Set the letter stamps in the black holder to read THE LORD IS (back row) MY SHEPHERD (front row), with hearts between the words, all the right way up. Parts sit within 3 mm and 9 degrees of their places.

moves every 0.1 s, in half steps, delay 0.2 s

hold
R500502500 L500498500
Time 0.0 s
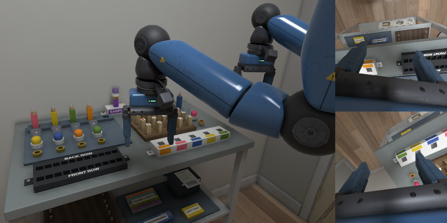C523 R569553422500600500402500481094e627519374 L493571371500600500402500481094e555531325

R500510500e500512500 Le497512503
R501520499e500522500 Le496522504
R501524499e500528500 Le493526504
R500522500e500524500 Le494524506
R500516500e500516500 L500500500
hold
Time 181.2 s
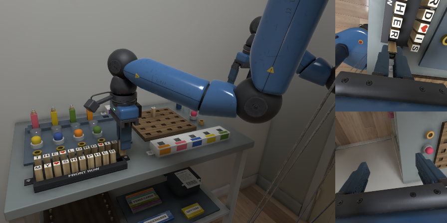C523 R578559477487598512413494451094e640535422 L474586390500600500451500587014e549536362

hold
L499502498
L496504496
L493504495
L491504496
L494506496
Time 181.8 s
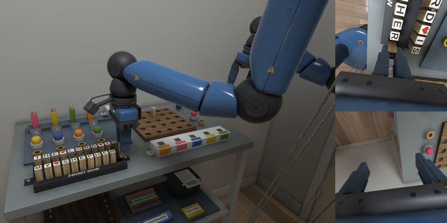C523 R578559477487598512413494451094e640535422 L474587390500600500451500587014e549536362

L497510499
L500510500
L500510500
L500512500
L500512500
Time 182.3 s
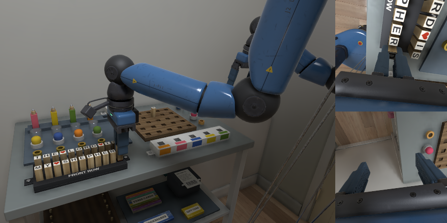C523 R578559477487598512413494451094e640535422 L473590389500600500451500587014e548536362

L500508500
L500506500
L500504500500500500513
L500502500
hold
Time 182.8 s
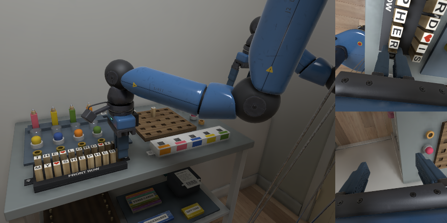C523 R578559477487598512413494451094e640535422 L472592389500600500451500587014e548536362

hold
hold
hold
hold
hold
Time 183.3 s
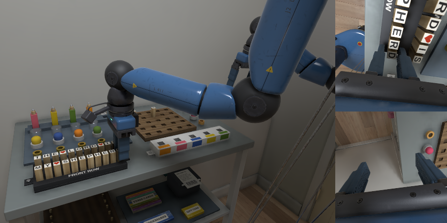C523 R578559477487598512413494451094e640535422 L472593389500600500451500587027e548536362

L500488500
L499474498
L495452494
L486432485501500502540
L465420466503500510540
L445420445505500515540
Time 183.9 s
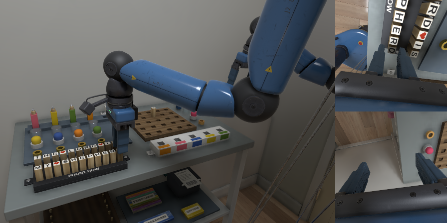C523 R578559477487598512413494451094e640535422 L471585388499600500451499587027e547536362

L433426433507500519534
L430436432508500521500
L439450441506500521500
L452460453505500520500
L469472469505500513500
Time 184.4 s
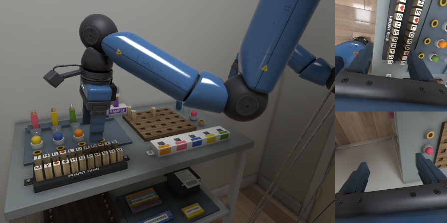C523 R578559477487598512413494451094e640535422 L456565373483598507453486587070e541535360

L480482483503500510500
L492492493
L499498498
L500500500
hold
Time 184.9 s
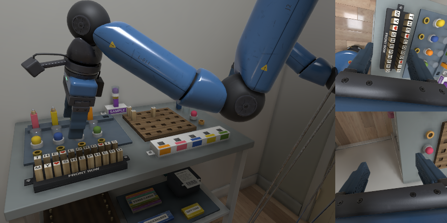C523 R578559477487598512413494451094e640535422 L449560367474596510454479586070e538534359

hold
hold
hold
hold
hold
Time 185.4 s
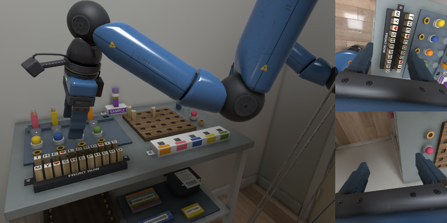C523 R578559477487598512413494451094e640535422 L449560367474596509454479586070e538534359

hold
hold
hold
hold
hold
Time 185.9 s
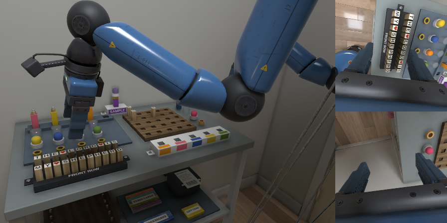C523 R578559477487598512413494451094e640535422 L449560367474596509454479586070e538534359

done
